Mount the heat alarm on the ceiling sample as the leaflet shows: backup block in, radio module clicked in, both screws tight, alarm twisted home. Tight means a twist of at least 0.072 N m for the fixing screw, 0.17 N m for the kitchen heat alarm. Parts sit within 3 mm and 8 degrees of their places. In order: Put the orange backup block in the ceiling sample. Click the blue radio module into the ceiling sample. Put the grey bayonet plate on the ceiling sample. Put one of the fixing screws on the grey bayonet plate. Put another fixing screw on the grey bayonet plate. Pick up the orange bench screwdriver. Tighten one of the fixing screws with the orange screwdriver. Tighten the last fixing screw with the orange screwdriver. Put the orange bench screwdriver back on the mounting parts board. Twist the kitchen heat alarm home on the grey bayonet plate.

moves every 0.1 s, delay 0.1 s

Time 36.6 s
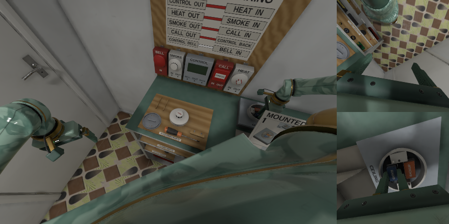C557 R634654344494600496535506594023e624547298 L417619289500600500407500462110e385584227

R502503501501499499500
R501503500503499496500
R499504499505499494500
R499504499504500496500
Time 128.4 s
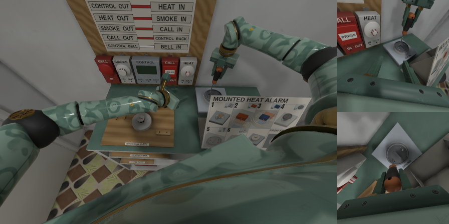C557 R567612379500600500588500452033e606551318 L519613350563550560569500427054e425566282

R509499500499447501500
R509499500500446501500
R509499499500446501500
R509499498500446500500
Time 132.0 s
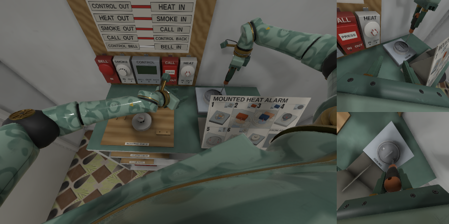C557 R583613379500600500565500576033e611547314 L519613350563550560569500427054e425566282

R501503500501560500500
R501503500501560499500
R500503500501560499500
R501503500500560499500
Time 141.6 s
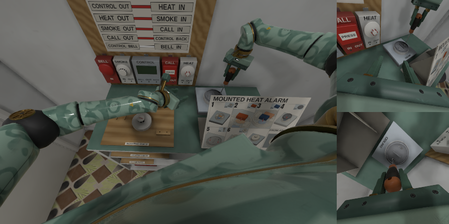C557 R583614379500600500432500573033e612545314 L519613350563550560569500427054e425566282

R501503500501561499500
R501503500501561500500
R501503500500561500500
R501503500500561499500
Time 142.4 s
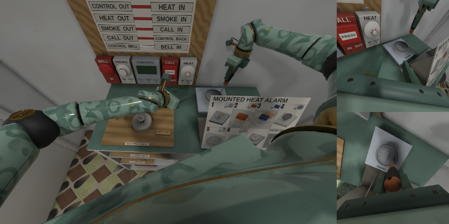C557 R583614379500600500586500551033e612547314 L519614350563550560569500427054e425566282

R501504501500561499500
R501504500500558499500
R501504500501544499500
R501504500501529500500
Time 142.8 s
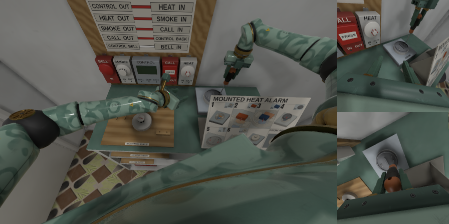C557 R583614379500600500593500464033e612549314 L519614350563550560569500427054e425566282

R501504500500522500500
R501504500500521499500
R500504500500521499500
R501504500500523499500
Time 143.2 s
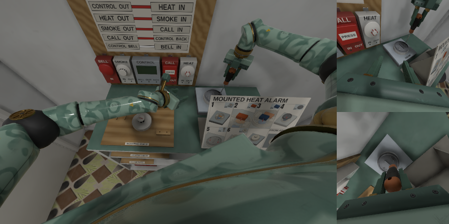C557 R583614379500600500580500440033e612549313 L519614350563550560569500427054e425566282

R501504500501537499500
R501504500501552499500
R501504500500559499500
R501504500500560499500
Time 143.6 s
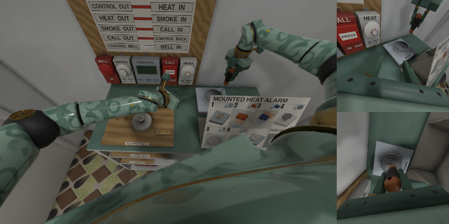C557 R583614379500600500532500405033e612550313 L519614350563550560569500427054e425566282

R501504499500561499500
R501503499501557499500
R501498500500536499500
R501493500500510500500
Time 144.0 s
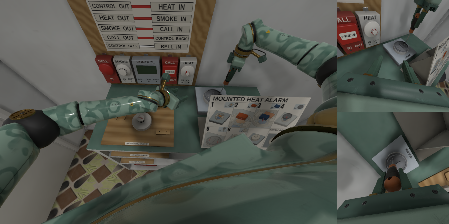C557 R583614379500600500450500414033e612552312 L519614350563550560569500427054e425566282

R501493500500478500500
R500496500500453500500
R500499499500443500500
R500499500500441500500
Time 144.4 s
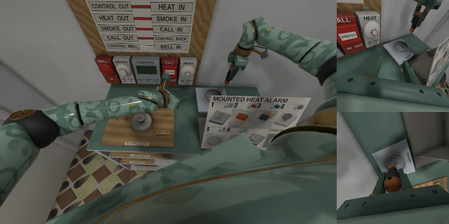C557 R583612379500600500492500400033e612551313 L519614350563550560569500427054e425566282

R500500500500440501500
R499500500500441501500
R500499500500441500500
R500499500500440500500
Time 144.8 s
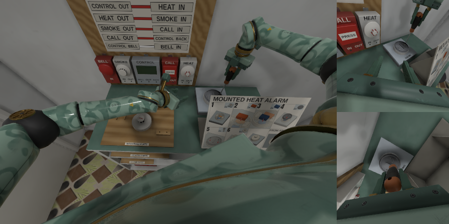C557 R583612379500600500572500431033e612549313 L519614350563550560569500427054e425566282

R500499500500441501500
R500500500500441501500
R500500500500440501500
R499499500500440501500
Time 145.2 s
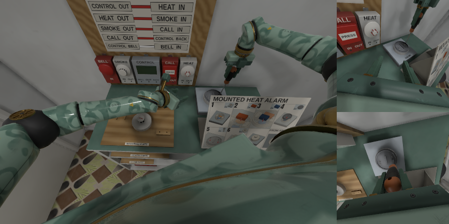C557 R583612379500600500599500513033e612548313 L519614350563550560569500427054e425566282

R499499499500441500500
R499499499500441500500
R500500499500441501500
R500500499500441501500
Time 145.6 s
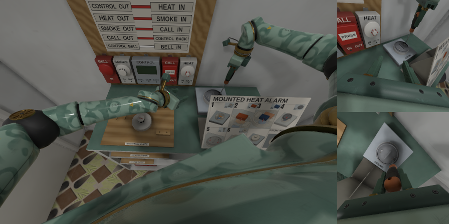C557 R583612379500600500552500585033e612547313 L519614350563550560569500427054e425566282

R500500499500440500500
R499499499500440500500
R500499499499441500500
R500499499499441500500
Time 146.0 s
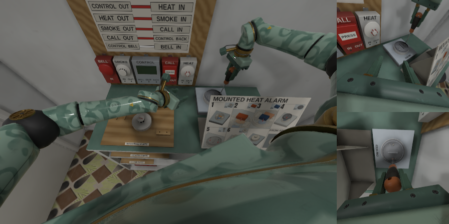C557 R583613379500600500456500590033e612545313 L519614350563550560569500427054e425566282

R500500499500440501500
R500500499500444501500
R500503499500466500500
R500506500500488500500
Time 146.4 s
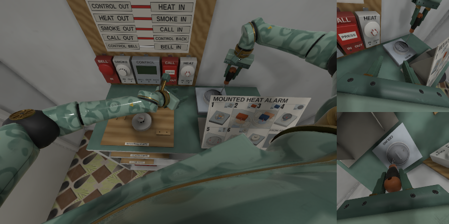C557 R583613379500600500407500537033e612545314 L519614350563550560569500427054e425566282

R500505500
hold
hold
R501503500
R501503500500504499500
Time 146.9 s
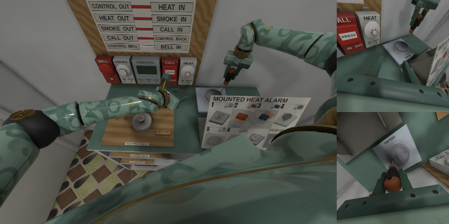C557 R583614379500600500406500535033e612545314 L519614350563550560569500427054e425566282

R501503500500525499500e500498500
R501503500500547499500
R501503500500558499500
R501503500500560499500
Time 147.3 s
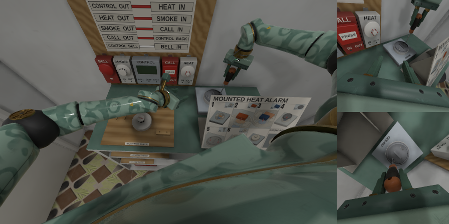C557 R583614379500600500432500573033e612544314 L519613350563550560569500427054e425566282

R501503500501561499500
R501503500501561499500
R501503500500561499500
R501503500500561499500
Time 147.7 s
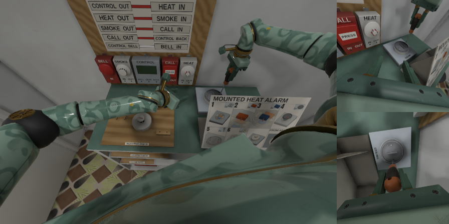C557 R583614379500600500503500600033e612545314 L519613350563550560569500427054e425566282

R501504500501560499500
R501504500501561499500
R501504500501561499500
R501504500500561500500
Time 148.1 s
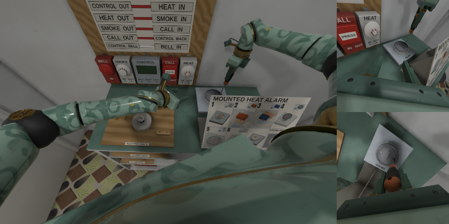C557 R583614379500600500586500551033e612547314 L519613350563550560569500427054e425566282

R502504500500560500500
R501504500500560499500
R501504500500561499500
R501504500500561499500
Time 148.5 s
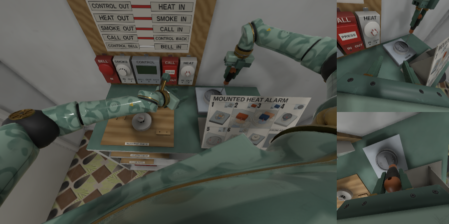C557 R583614379500600500597500476033e612548314 L519613350563550560569500427054e425566282

R501504500500560499500
R501504500500560499500
R501504499501561499500
R500504499500561499500
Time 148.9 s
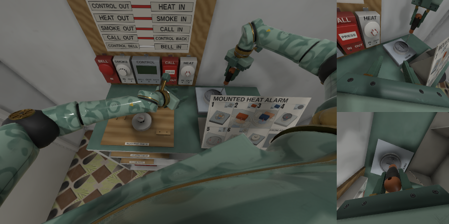C557 R583614379499600500532500405033e612551313 L519613350563550560569500427054e425566282

R501504500500560499500
R500503500500557499500e499501501
R501498500500536499500
R501494500500510499500
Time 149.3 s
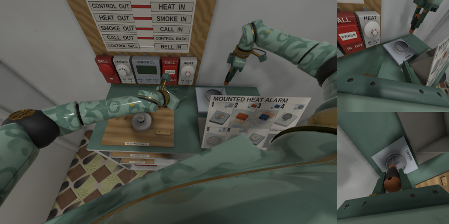C557 R583614379500600500452500412033e612551313 L519613350563550560569500427054e425566282

R501493500500478500500
R500496499500453500500
R500498499500443500500
R500500500500441501500
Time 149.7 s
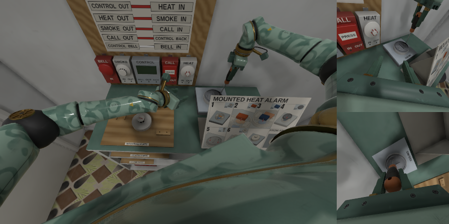C557 R583612378500600500492500400033e612549313 L519613350563550560569500427054e425566282

R500500501500441501500
R500500500500441500500
R500499500500441500500
R499499500500440501500
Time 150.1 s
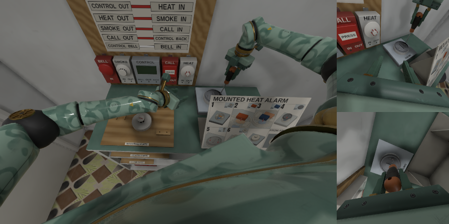C557 R583612379500600500564500423033e612548313 L519613350563550560569500427054e424566282

R499499500500440501500
R500500500500441501500
R500499500500441501500
R500499499500441500500
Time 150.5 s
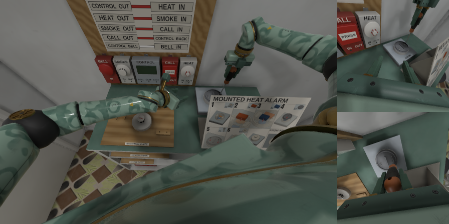C557 R583612379500600500600500502033e612547313 L519613350563550560569500427054e425566282

R499499499500440500500
R499500499500440501500
R500500499500440501500
R500499500500441501500
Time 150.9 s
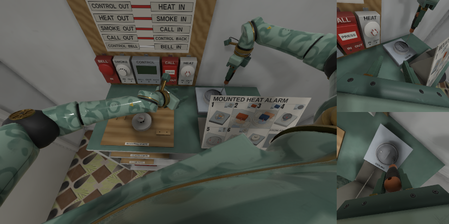C557 R583613379500600500561500579033e612546313 L519613350563550560569500427054e425566282

R500499499500441500500
R499499499500441500500
R500500499500440500500
R500500499499441500500
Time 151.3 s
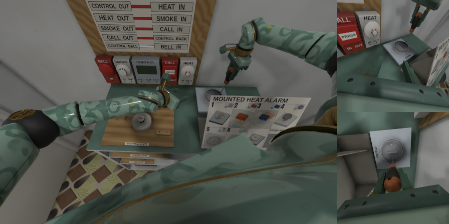C557 R583613379500600501467500594033e612545313 L519613350563550560569500427054e425566282

R500499499499441500500
R500500499500444501500
R500503499500465501500
R500506499500488500500
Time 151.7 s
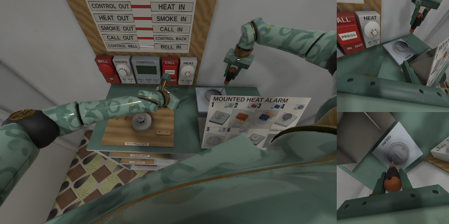C557 R583613379500600500411500545033e612544313 L519613350563550560569500427054e425566282

R500505500500498499500
hold
R501504500
hold
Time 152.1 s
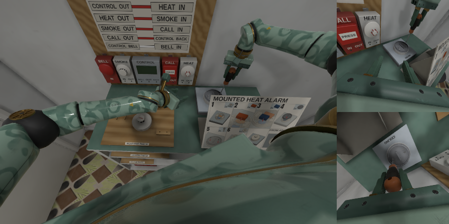C557 R583614379500600500406500535033e612544314 L519613350563550560569500427054e425566282

R501504499500505500500
R501504499500525499500
R501504500500547499500
R501503500500558499500
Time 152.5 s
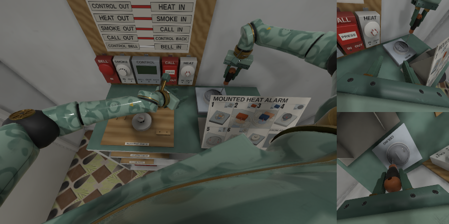C557 R583614379500600500418500557033e612545314 L519613350563550560569500427054e425566282

R501503500500561499500
R501503500500561499500
R501503500500560499500
R501503500501560499500
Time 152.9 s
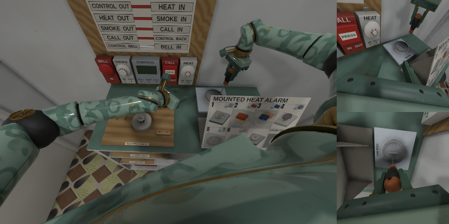C557 R583614379500600500481500598033e612546314 L519613350563550560569500427054e425566282

R501503500501561499500e500501500
R501503500501561500500
R501503500500561500500
R501503500500560499500
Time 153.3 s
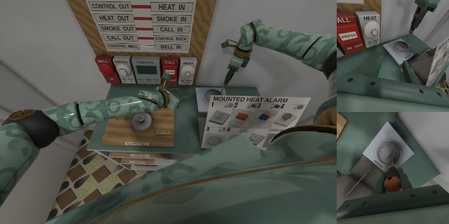C557 R583614379500600500565500576033e612547314 L519613350563550560569500427054e425566282

R501503500500560499500
R501504500501561499500
R501504500501558499500
R501504500500544499500
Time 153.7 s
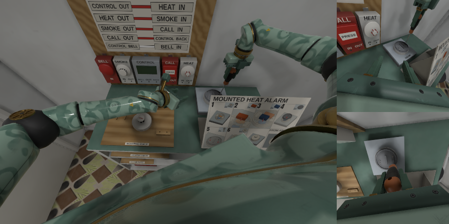C557 R583614379500600500599500487033e612548314 L519613350563550560569500427054e425566282

R501504500500529499500
R501504500500522499500
R501504500500521500500
R501504500500521500500
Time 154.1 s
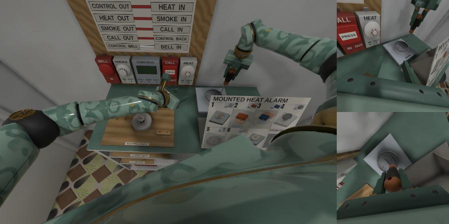C557 R583614379500600500584500446033e612549313 L519613350563550560569500427054e425566282

R501504500500523499500
R501504500500537499500
R501504500500552499500
R501504499501559499500
